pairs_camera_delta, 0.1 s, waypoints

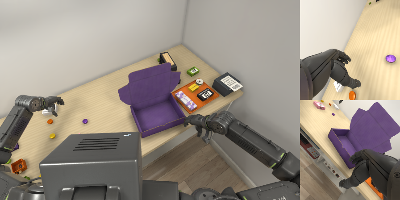R 200 142 815, 2 61 79, -67 -58 47, 62, tips 13 2 104, 18 76 106, 3 76 105, -11 77 102, -23 78 91. L -492 49 932, 3 62 78, -12 78 -61, 62, tips 12 -2 105, 18 -77 105, 3 -76 105, -10 -77 103, -23 -78 91. Base. Camera 865, -2 -62 -79

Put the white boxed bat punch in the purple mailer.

R: position x=+0 y=+0 z=+0 rotation rx=+0.1 ry=-0.2 rz=-0.1 grip=-1 thumb thumb_x=+0 thumb_y=+0 thumb_z=+0 index index_x=+0 index_y=+0 index_z=+0 middle middle_x=+0 middle_y=+0 middle_z=+0 ring ring_x=+0 ring_y=+0 ring_z=+0 little little_x=+0 little_y=-2 little_z=+1 | L: position x=-70 y=-25 z=+33 rotation rx=+0.3 ry=-9.0 rz=-10.1 grip=+1 thumb thumb_x=+0 thumb_y=+1 thumb_z=+0 index index_x=+0 index_y=+0 index_z=-1 middle middle_x=+0 middle_y=+0 middle_z=+0 ring ring_x=+0 ring_y=+0 ring_z=+0 little little_x=+0 little_y=+0 little_z=+0 | base forward=+0 left=+1 turn_left=-0.1
